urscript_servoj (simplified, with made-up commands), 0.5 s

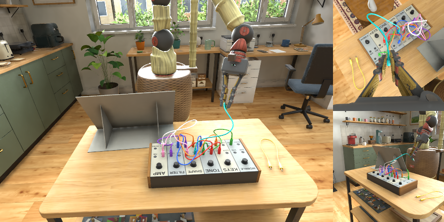R joints -39 0 48 91 -44 41 -74, 528 245 230, 40 -26 -88, -54 -84 1, 11. Torso joints 243. Base. Camera 1210 -8 576, -88 1 -48, 3 100 -4
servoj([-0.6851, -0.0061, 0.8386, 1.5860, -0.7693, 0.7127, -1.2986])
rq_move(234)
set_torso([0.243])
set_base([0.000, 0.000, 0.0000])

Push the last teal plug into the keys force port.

servoj([-0.7189, 0.1981, 0.9273, 1.3611, -1.0494, 0.9233, -0.8684])
rq_move(241)
